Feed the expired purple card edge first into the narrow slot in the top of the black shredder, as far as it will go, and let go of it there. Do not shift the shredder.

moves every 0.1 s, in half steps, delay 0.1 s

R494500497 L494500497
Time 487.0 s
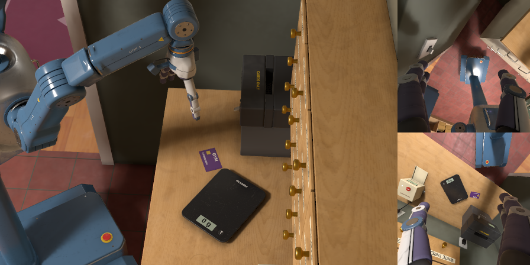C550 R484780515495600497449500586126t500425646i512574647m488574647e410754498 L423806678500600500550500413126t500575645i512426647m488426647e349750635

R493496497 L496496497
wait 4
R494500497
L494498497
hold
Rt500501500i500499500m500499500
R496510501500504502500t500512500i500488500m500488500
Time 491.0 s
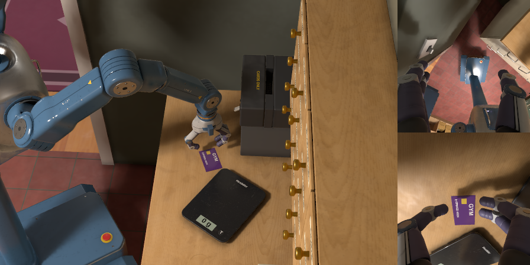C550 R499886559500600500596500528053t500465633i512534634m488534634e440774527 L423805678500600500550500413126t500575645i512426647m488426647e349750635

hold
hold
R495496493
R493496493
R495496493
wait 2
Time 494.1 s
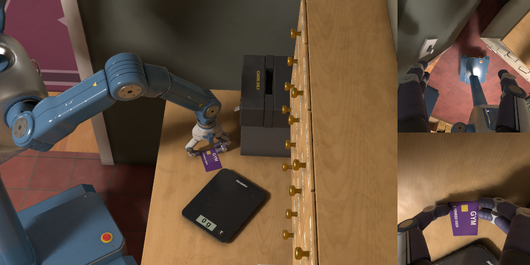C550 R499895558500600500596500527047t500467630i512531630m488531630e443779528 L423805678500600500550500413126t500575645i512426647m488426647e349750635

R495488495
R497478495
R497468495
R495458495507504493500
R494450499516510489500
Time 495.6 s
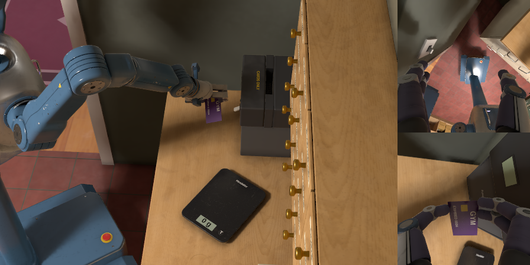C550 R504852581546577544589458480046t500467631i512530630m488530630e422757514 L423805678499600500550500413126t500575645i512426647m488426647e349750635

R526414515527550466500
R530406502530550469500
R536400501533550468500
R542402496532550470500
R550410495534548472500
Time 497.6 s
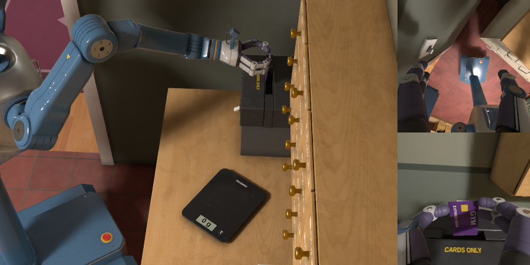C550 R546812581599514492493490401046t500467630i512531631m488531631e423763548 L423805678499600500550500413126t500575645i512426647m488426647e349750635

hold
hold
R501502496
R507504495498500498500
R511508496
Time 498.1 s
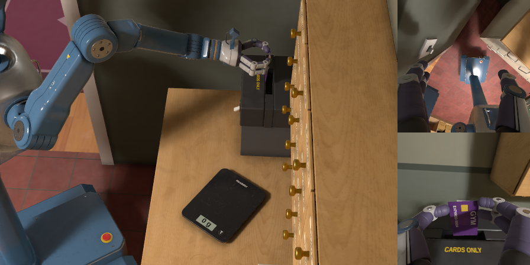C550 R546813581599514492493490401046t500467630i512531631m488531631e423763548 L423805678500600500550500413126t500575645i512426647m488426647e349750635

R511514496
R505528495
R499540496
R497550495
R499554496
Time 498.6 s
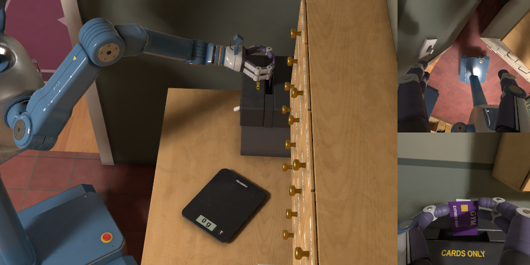C550 R549819580599513492493489401046t500467630i512531631m488531631e427767549 L423805678500600500550500413126t500575645i512426647m488426647e349750635

R499546496
R498536498
R497526495
R494516497
R494508497
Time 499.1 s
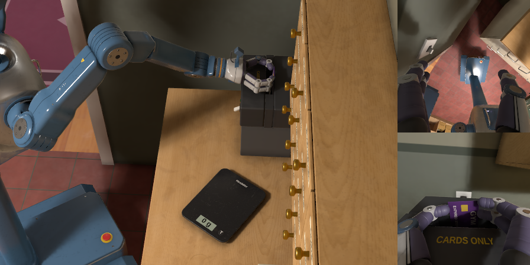C550 R550831580599512492493489401046t500467630i512531631m488531631e432773551 L423806678500600500550500413126t500575645i512426647m488426647e349750635

hold
R497500495
hold
hold
hold
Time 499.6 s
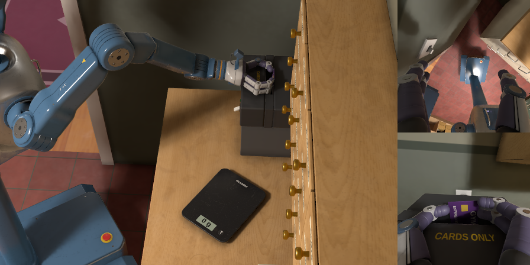C550 R550832580599513492493489401046t500467630i512531631m488531631e432773551 L423805678500600500550500413126t500575645i512426647m488426647e349750635

R494498497t500504499i500497500m500497500
R492496499t500501500i500499500m500499500
R488492498t500498503i500502501m500502501
R486488497t500495506i500505504m500505504
R482474497t500491511i500512513m500512513
R478462498t500491512i500508513m500508513
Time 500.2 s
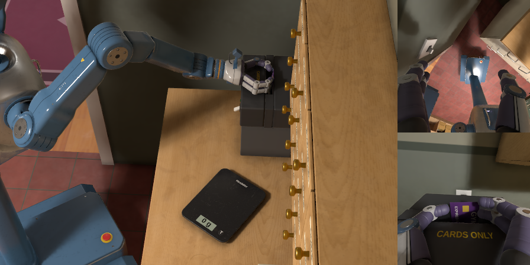C550 R548831580599513492493489401050t500466633i512532632m488532632e431772551 L423806678499600500550500413126t500575645i512426647m488426647e349750635

R472448499
R467442500i500503505m500503505
R467448500t500499501
R472462499
R484480499t500499499
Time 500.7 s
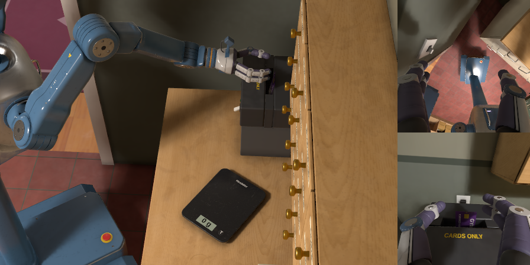C550 R542819581599512492493489401070t500456646i512543646m488543646e422764550 L423805678499600500550500413126t500575645i512426647m488426647e349750635

Rt500499500
R496498497
R496498497
hold
hold
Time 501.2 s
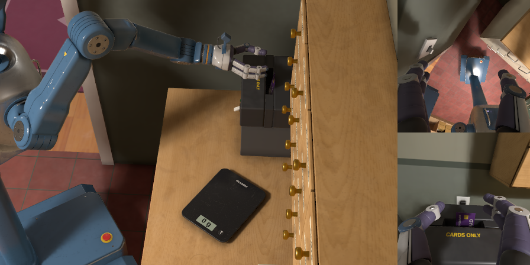C550 R540817581599513492493489401072t500455645i512544647m488544647e420762550 L423806678499600500550500413126t500575645i512426647m488426647e349750635

hold
R496496497
hold
hold
R494498497
hold
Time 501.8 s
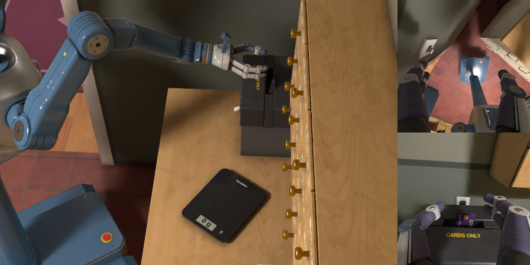C550 R540816581599513492493489401072t500455645i512544647m488544647e420762550 L423805678500600500550500413126t500575645i512426647m488426647e349750635

hold
hold
hold
hold
hold
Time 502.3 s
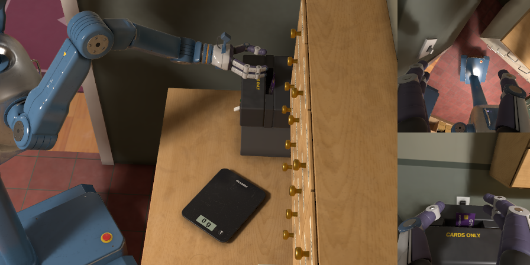C550 R540816581599513492493489401072t500455645i512544647m488544647e420762550 L423805678500600500550500413126t500575645i512426647m488426647e349750635

hold
hold
hold
hold
hold
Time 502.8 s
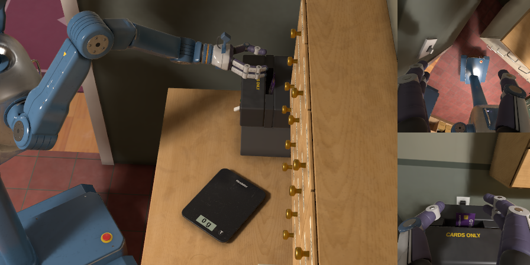C550 R540816581599513492493489401072t500455645i512544647m488544647e420762550 L423805678500600500550500413126t500575645i512426647m488426647e349750635

done
